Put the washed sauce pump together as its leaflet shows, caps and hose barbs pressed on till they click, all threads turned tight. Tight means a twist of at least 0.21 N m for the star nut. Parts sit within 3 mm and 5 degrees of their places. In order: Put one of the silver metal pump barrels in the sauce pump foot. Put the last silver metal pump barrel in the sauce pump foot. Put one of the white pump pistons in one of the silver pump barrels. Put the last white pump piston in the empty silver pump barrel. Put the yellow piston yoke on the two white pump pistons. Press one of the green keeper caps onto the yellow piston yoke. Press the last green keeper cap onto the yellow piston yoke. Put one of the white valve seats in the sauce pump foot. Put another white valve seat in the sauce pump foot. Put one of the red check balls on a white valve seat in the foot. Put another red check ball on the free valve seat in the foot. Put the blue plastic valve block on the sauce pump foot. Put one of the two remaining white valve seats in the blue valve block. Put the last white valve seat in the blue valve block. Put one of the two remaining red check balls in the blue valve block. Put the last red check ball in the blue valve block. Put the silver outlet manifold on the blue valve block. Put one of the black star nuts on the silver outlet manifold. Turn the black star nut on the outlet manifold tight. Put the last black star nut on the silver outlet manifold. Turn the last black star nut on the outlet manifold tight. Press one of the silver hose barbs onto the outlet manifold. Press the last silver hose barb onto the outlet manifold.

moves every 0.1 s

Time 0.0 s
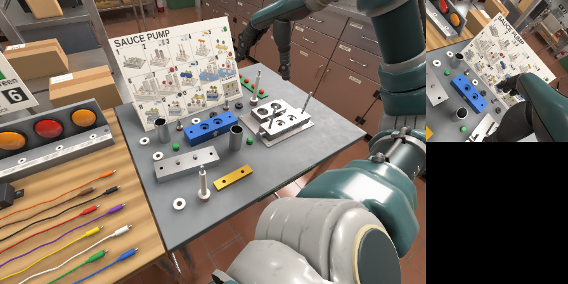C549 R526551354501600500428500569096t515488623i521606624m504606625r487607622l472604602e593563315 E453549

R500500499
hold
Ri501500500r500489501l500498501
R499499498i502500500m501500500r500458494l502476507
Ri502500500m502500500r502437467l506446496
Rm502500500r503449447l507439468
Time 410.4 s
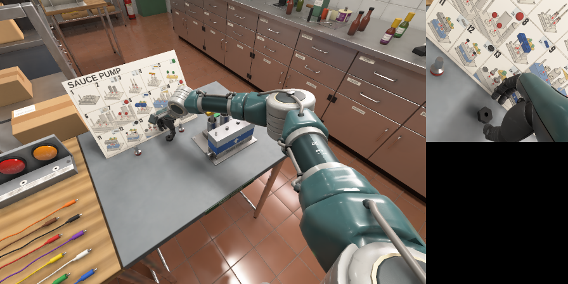C549 R454641391500600500427500569044t515517624i524576625m506576626r490540566l478539559e541571334 E477549

R500504499500498500500
R500510500500497500500m500499500
R500516500500497500500t500505500i500498500m500497499r500500499
R499517499500498500500t500501500m500499500r500500501
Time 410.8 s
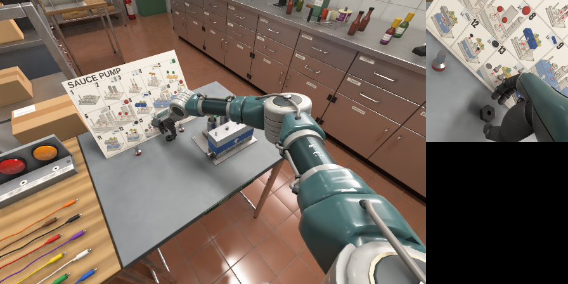C549 R454644391500600500425500566042t515518624i524576625m506575625r490540566l478539559e540573334 E477549

R499514499t500504500m500498500r500500499
R500510498t500499500m500501500r500500501
R500505499
R500502498
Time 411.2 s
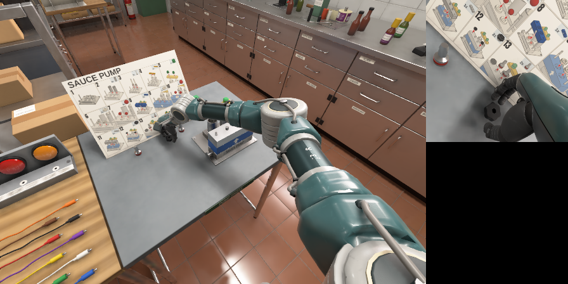C549 R454649392500600500425500566040t515519624i524574625m506575625r490540566l478539559e539576333 E477549

hold
Rt500502500i500497500m500498500
Rt500508500i500492500m500492500
Rt500512500i500488500m500489500
Rt500511500i500488500m500488500
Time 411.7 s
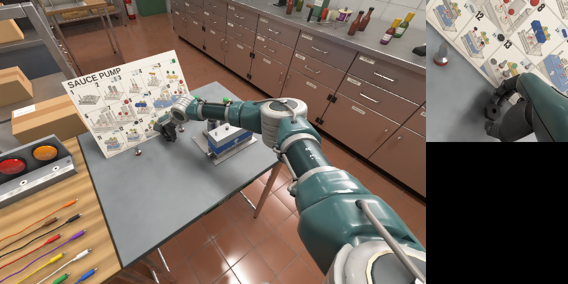C549 R454649391500600500425500566027t515526624i524567625m506568625r490540566l478539559e539576333 E477549

Rt500505500i500498500m500493500
Rt501506498i499498499m500500499r500500499
Rt502514496i498496498m500498498r500500497l500500497
Rt501512496l501500497
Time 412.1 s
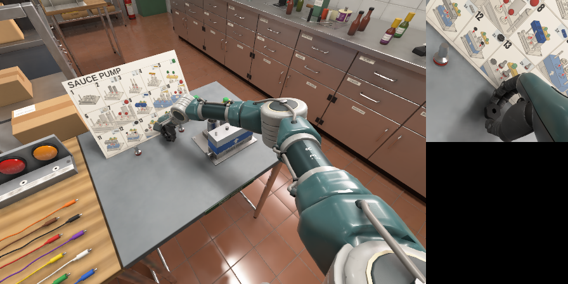C549 R454649391500600500425500566025t515527624i524567626m506566625r490540565l478539559e539576333 E477549

R500498498t501513497i499491498m500493498r500500497
R504493497501498500500r500500497l501501498
R509485495501496500500r500500497l501500498
R519477492500494500500m500495498r500500497l500500498e525486501
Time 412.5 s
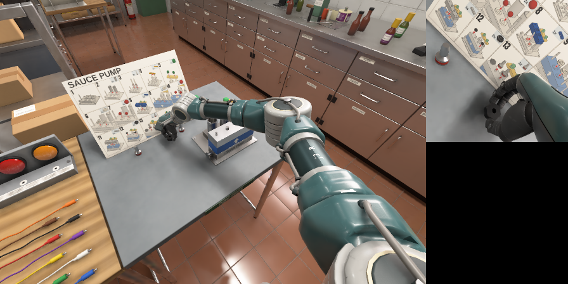C549 R455648391500600500423500564024t515527624i524566626m506565625r490540562l479540556e542574333 E477549

R526471488500491500500r500500497l500500498e533483500
R534468486500488500500t501514497l500500498e541484496
R537467484500487500500t501516496i498491498m499494498r500501497l500501498e543486493
R539467484500486500500t502517495i498490497m499493497l500501498e543487490
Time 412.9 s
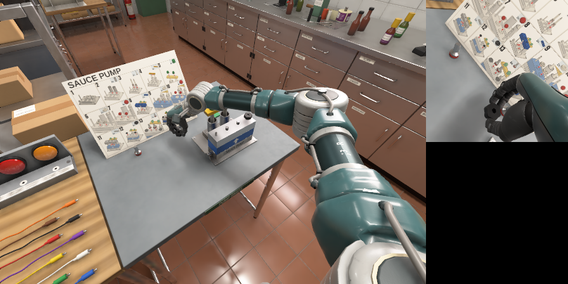C549 R468635386500600500415500552024t515527625i524566626m506565625r490540558l479540553e558568332 E477549

R540467483500486500500t502518495e543488487
R540467483500486500500r500501499l500501499e539490486
R540468483500486500500e536490485
R538470484500486500500e534491483
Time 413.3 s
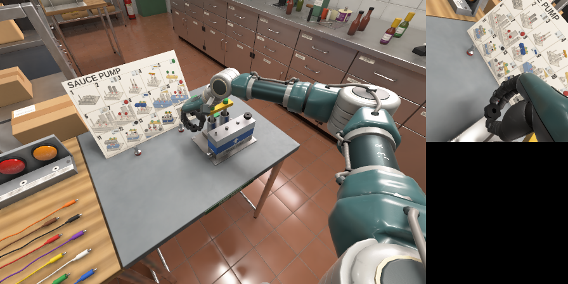C549 R484623380500600501406500535023t515527624i524566626m506565625r490541557l478542551e574563326 E477549

R536473485500487500500r499501499e528492485
R531479486499488500500
R526485489499490500500
R518495491499493500500
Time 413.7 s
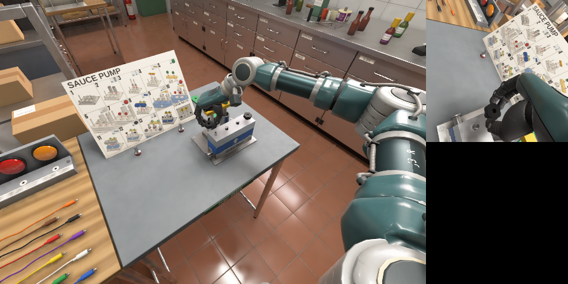C549 R497614375500600500402500519023t515527624i524566626m506565625r490542556l478542551e584560320 E477549

R511501494500496500500t501515496i499491497m500495498r500501500
R505503497t501512497i499492498m501496499
hold
hold
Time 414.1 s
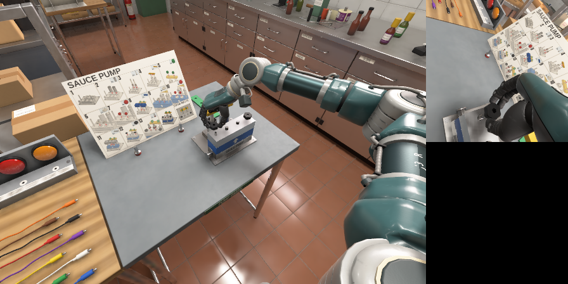C549 R500615374499600500401499516024t515527624i524566626m506566625r490543556l478542551e586560318 E477549

hold
R499500498
R500500497
R501501496
R503502496
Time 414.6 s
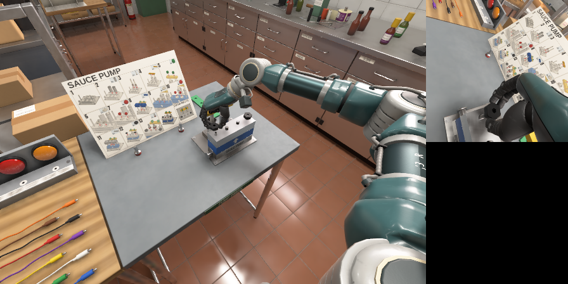C549 R501615373500600500401500516024t515527624i524566626m507566625r490543556l478542551e587561318 E477549

R503503496
R502502496
R501502496
R501502497
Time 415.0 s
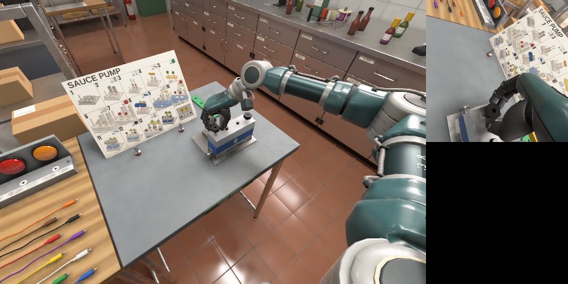C549 R501616372499600500401499516024t515527624i524566626m507566625r490543556l478542551e588561317 E477549

R501502498
R500502499
R499502499
R499503498
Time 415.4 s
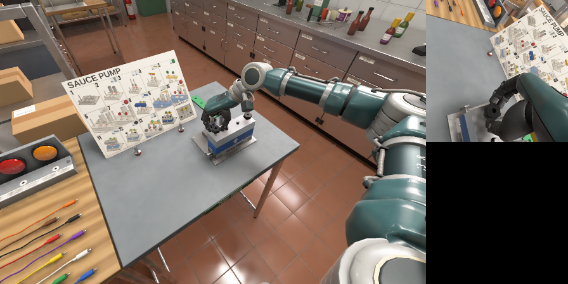C549 R502618372499600500401499516024t515527624i524566626m507566625r490543556l478542551e588561317 E477549

R499503498
R500503498
R500503499
R500504499
